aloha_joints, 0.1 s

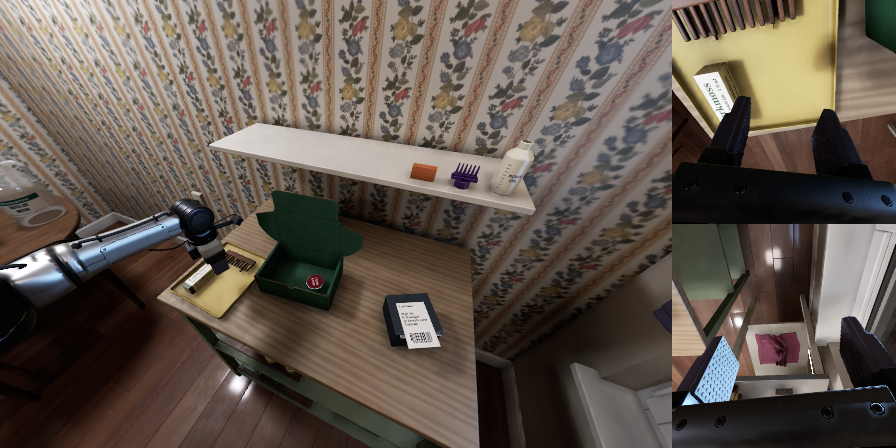R joints 98 61 -85 69 89 -102 8, 564 -535 261, 0 0 -100, 0 -100 0, 94. L joints 93 61 -101 80 93 -81 -12, 564 470 120, 0 0 -100, -53 -85 0, 57. Torso joints 357. Base. Camera 242 22 635, 73 19 -65, 26 -97 0
[1.621, 1.060, -1.771, 1.405, 1.617, -1.422, -0.218, 0.61, 1.707, 1.072, -1.487, 1.209, 1.561, -1.783, 0.140, 1.00, 0.357, 0.000, 0.000, 0.000]

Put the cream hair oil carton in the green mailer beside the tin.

[1.612, 1.115, -1.756, 1.359, 1.616, -1.430, -0.152, 0.61, 1.708, 1.071, -1.487, 1.208, 1.560, -1.784, 0.139, 1.00, 0.357, 0.000, 0.000, 0.000]
